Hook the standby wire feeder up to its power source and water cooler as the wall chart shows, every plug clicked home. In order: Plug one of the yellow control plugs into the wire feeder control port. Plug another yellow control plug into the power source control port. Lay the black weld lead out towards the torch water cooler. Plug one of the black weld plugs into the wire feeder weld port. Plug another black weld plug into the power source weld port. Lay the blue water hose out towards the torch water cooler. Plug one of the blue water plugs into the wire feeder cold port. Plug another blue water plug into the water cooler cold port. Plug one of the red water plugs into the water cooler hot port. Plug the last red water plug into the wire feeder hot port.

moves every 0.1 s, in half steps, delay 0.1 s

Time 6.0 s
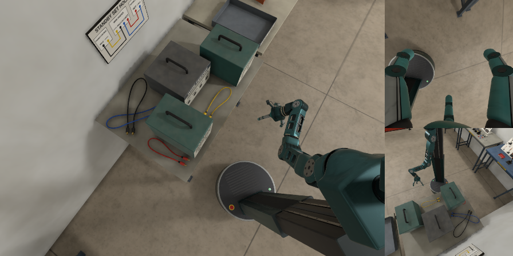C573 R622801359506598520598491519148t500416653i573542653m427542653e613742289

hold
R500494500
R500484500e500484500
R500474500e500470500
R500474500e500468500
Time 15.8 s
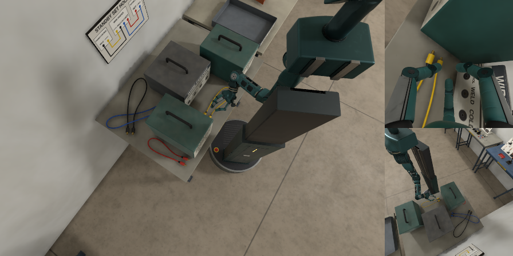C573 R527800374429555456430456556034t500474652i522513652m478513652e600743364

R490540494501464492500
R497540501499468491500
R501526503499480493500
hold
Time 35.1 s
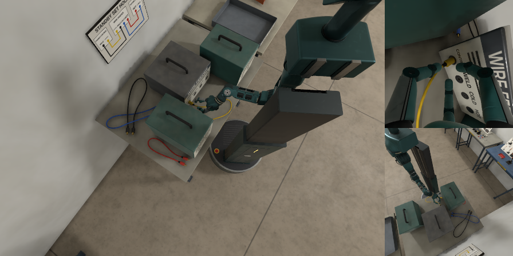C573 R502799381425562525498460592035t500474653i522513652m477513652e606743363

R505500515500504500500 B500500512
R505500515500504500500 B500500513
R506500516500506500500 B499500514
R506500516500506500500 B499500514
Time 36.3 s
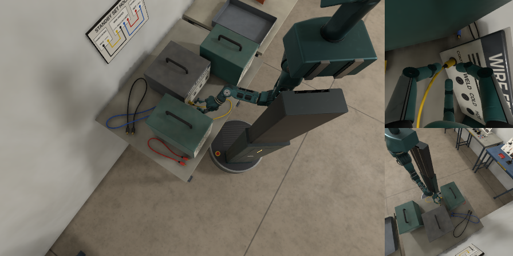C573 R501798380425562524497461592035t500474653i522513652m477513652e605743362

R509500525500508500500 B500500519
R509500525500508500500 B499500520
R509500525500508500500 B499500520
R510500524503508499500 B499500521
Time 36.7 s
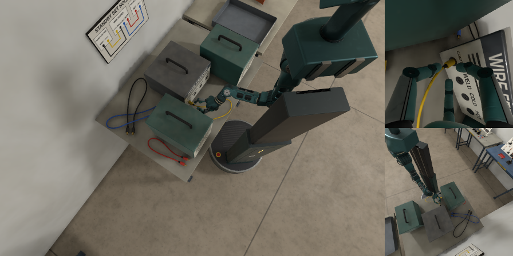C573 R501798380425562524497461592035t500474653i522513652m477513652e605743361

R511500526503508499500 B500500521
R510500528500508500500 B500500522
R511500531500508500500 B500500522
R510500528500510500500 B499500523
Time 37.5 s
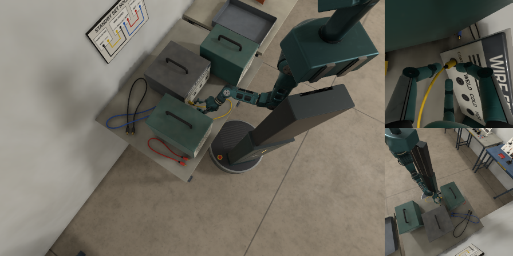C573 R501799380425562523496461592035t500474653i522513652m477513652e604742359

R510500532500510500500 B499500525
R512500533500510500500 B499500525
R513500531500510500500 B499500525
R513500531502510501500 B500500525
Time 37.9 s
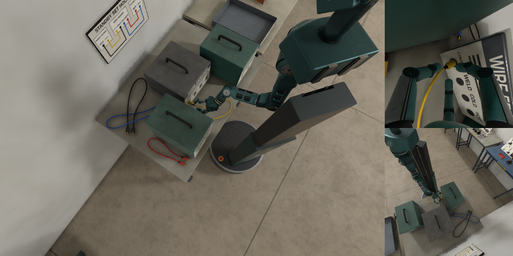C573 R501798380425562523496461592035t500474653i522513652m477513652e603742358

R514500534502510501500 B499500525
R514500534500510500500 B499500526
R512500533500510500500 B499500526
R512500533500512500500 B500500526
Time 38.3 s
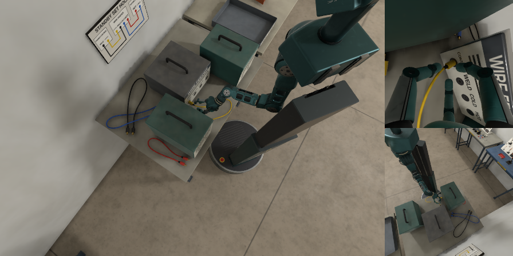C573 R501798379424561523496461592035t500474653i522513652m477513652e603742356

R511500535501512498500 B500500526
R511500535501512498500 B499500526
R511500535500510500500 B499500527
R514500534500510500500 B499500527
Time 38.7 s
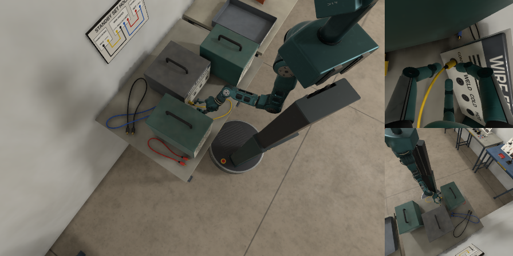C573 R501799380425562523496461592035t500474653i522513652m477513652e602742355

R513500536500510500500 B500500527
R513500536500512500500 B499500527
R513500536500512500500 B499500527
R513500536502512501500 B499500527
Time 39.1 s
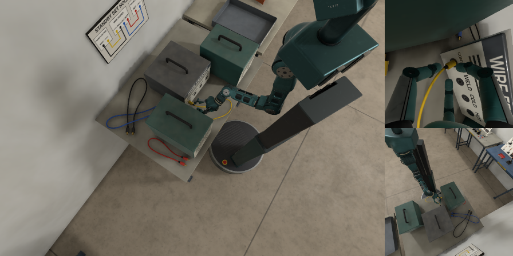C573 R501799379425562523496461592035t500474653i522513652m477513652e601742353

R513500536502512501500 B500500526
R513500536500512500500 B500500526
R513500536500512500500 B499500527
R513500536500510500500 B499500527
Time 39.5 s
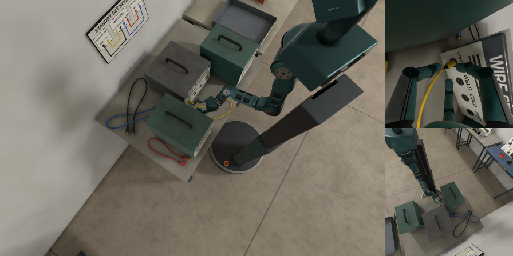C573 R501798380425561523496461592035t500474653i522513652m477513652e600741351

R514500534501510498500 B499500527
R513500536501512498500 B500500526
R513500536500512500500 B499500526
R513500536500512500500 B499500526
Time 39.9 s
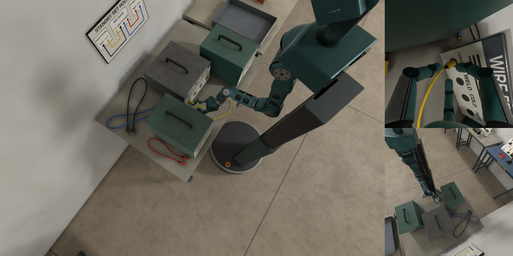C573 R501798380425562523496461592035t500474653i522513652m477513652e599741349

R513500536500510500500 B499500526
R514500534500510500500 B500500526
R512500533500512500500 B500500526
R512500533500512500500 B499500526
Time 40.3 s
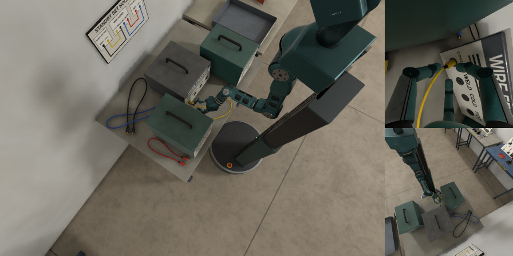C573 R501798380425562523496461592035t500474653i522513652m477513652e597741347

R511500535502510501500 B499500525
R513500536502510501500 B499500524
R514500534500510500500 B500500524
R512500533501512498500 B499500524
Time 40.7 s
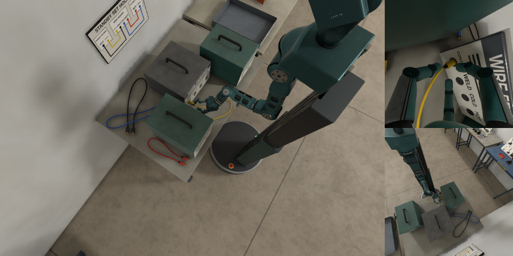C573 R501798380424561524497460592035t500474653i522513652m477513652e596741346

R510500532501512498500 B499500524
R510500532500510500500 B499500524
R513500531500510500500 B500500523
R513500531500510500500 B500500523
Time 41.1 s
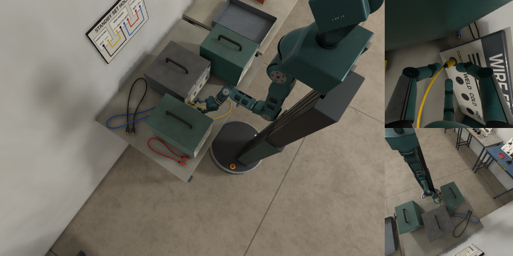C573 R501799380425562524497461592035t500474653i522513652m477513652e595741344

R513500531500510500500 B500500522
R511500531500510500500 B499500522
R510500528500510500500 B499500521
R512500529500508500500 B499500521
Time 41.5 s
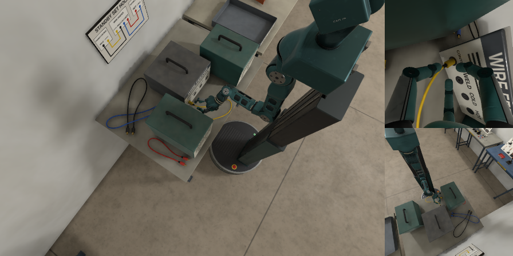C573 R501799381425562524497461592035t500474653i522513652m477513652e594742343

R512500529500508500500 B500500520
R510500528500508500500 B500500520
R508500527501510498500 B500500520
R510500528501510498500 B499500519
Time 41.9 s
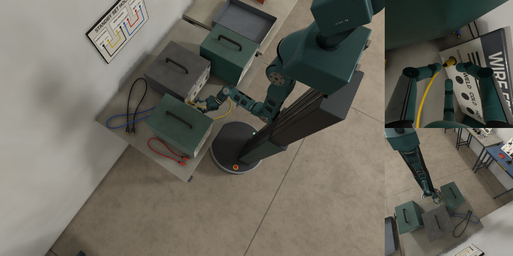C573 R501799381425562524497461592035t500474653i522513652m477513652e593742341

R511498526502508501500 B499500518
R512498524502508501500 B499500518
R510500524500508500500 B500500517
R510500524500508500500 B500500517
